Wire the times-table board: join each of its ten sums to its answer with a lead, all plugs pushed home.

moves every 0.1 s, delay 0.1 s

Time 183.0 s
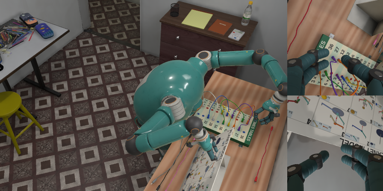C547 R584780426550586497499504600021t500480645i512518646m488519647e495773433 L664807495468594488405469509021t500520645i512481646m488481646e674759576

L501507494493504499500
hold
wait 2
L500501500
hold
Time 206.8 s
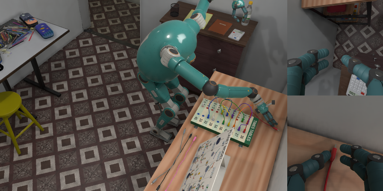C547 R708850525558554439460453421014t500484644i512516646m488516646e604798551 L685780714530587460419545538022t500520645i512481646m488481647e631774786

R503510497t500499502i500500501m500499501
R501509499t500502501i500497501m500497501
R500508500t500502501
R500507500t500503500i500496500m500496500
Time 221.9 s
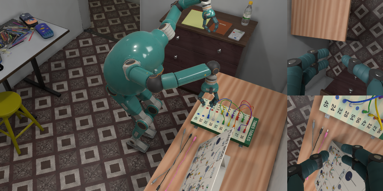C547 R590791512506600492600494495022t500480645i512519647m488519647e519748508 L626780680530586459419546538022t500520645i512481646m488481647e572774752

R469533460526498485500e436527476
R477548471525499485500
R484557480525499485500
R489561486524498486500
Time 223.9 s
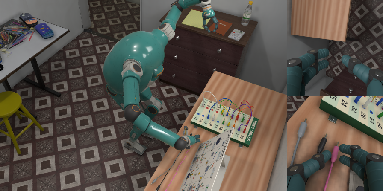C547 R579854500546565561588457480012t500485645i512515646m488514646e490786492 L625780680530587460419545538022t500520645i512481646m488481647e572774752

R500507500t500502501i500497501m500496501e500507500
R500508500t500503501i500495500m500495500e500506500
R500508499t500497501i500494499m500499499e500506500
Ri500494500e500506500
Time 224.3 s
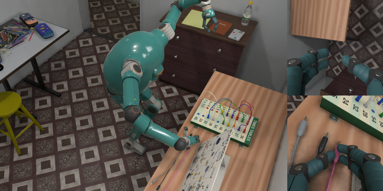C547 R579855500546565561588456480002t500493644i512510647m488513648e490789492 L625780680530586460420546538022t500520645i512481646m488481647e572774752

R500507500i500495500
Rt500502500i500497498m500492497
Rt500509497i500493496m500487496
Rt500513495i500491494m500484494
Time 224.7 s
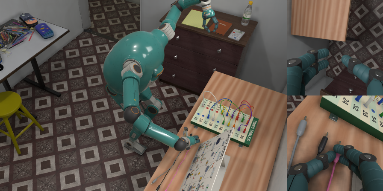C547 R580855500546565561588456480000t500494643i512505646m488513647e489790493 L625780680530586460420546538022t500520645i512481646m488481647e572774752

Rt500511495m500483494
Rm500484494
hold
Ri500494497
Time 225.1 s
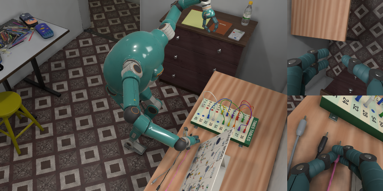C547 R580855500547564561587456480000t500496642i512503644m488513647e489790493 L625780680530586460420546538022t500520645i512481646m488481647e572774752

hold
hold
hold
hold
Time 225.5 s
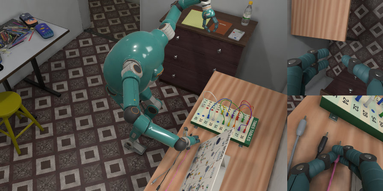C547 R580855500547564561587456480000t500496642i512503644m488513647e489790493 L625780680530586460420546538022t500520645i512481646m488481647e572774752

hold
R499504499499499501500
R499490500498498499500t500514493i500490495m500479491
R500472501495496495500t500515492i500489494m500477490
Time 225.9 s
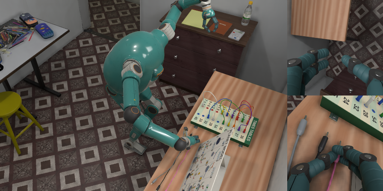C547 R579855500546565560588455481000t500496642i512502644m488513647e489790492 L625780680530586460419545538022t500520645i512481646m488481647e572774752

R500456504485489487500t500513493i500490495m500480491
R498452507475482480500t500508497i500495498m500485494
R496457513470477477500t500504498i500498499m500488495
R494466520469475477500t500505498m500487495
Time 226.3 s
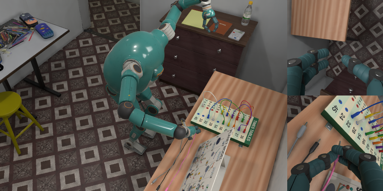C547 R579837502550570551576436513000t500496643i512502644m488512647e482781493 L625780680530586460420546538022t500520645i512481646m488481647e572774752

R492478528469475478500t500505498i500498499m500488495
R490487533468475480500t500508496i500496498m500486494
R489494535467474482500t500507497i500497498m500488495
R489499536467473483500t500505498i500497499
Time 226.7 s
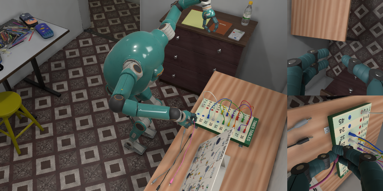C547 R575828515556575535538439569000t500495643i512503644m488512647e471771496 L625780680530587460420545538022t500520645i512481646m488481647e572774752

R490502537466473485500
R494504536466473486500
R511507530466473488500t500506497
R529512524466475490500e541525486
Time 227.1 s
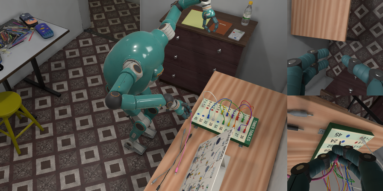C547 R573830530561576520493480598000t500495644i512503645m488512647e466767498 L625780680530586460420546538022t500520645i512481646m488481647e572774752

R544515522470479492500
R550516522477484494500t500509496i500495497m500486494
R540513517486491496500t500511495i500493497m500484494
R526508511494497498500t500513493i500491495m500482492
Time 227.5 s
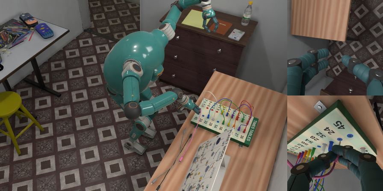C547 R592836539565575508464521591000t500495643i512502644m488512647e490781493 L626780680530587460419545538022t500520645i512481646m488481647e572774752

R512504505t500511494i500493496m500483492
Rt500506498i500498499m500488495
Rt500506497i500498499
hold
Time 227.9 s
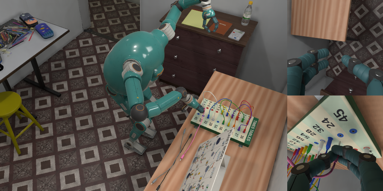C547 R596838541566575506463524590000t500495644i512502644m488512648e498786493 L625780680530587460420545538022t500520645i512481646m488481647e572774752

hold
hold
R500504500498500500500
R499507499496500501500
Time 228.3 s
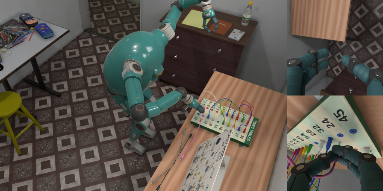C547 R596838541566575506464525590000t500495643i512502644m488512648e498786493 L625780680530587460420545538022t500520645i512481646m488481647e572774752

R500508499497500501500
R501507500498500500500
R502507501
R503506502
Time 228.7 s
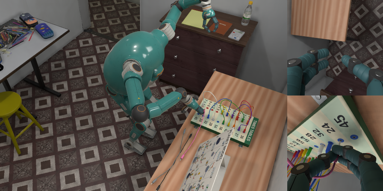C547 R596841541565576503463528589000t500495643i512502644m488512648e500788493 L625780680530587460419545538022t500520645i512481646m488481647e572774752

R502505500
R500505499
hold
hold
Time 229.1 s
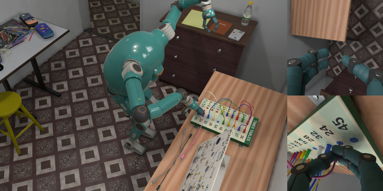C547 R597843541565576503463528589000t500495643i512502644m488512647e501790494 L625780680530587460420545538022t500520645i512481646m488481647e572774752

R500501500
hold
hold
R500504500
R500508500
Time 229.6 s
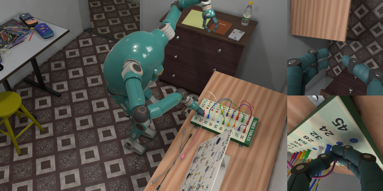C547 R597843541565576503463528589000t500495643i512502644m488512647e501790494 L625780680530587460420545538022t500520645i512481646m488481647e572774752

R500511500501500502500
R499513500501501503500t500508496i500496498m500487495
R498512499500501503500t500511495i500494497m500486494
R498511499t500513494i500492497m500484494
